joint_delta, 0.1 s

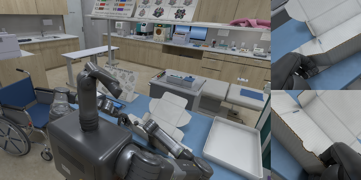R joints 57 30 -72 116 30 -90 70, 434 -58 18, -5 0 -100, 100 8 -5, 0, tips 16 37 123, 21 50 125, 4 47 123, -11 44 119, -28 49 110. L joints 78 61 -94 125 46 -54 73, 424 168 39, -5 -20 -98, -99 15 2, 50, tips 15 -14 125, 21 -80 125, 4 -79 126, -12 -80 122, -27 -81 110. Torso joints 307. Base. Camera -287 -373 788, 75 48 -45, 56 -83 4

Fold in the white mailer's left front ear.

R496499495496499505498500t503532484i497481490m501495497r500500500l500500500 L490463516422530562479499t500500500i501501500m500500500r500500500l500501500 B500500500
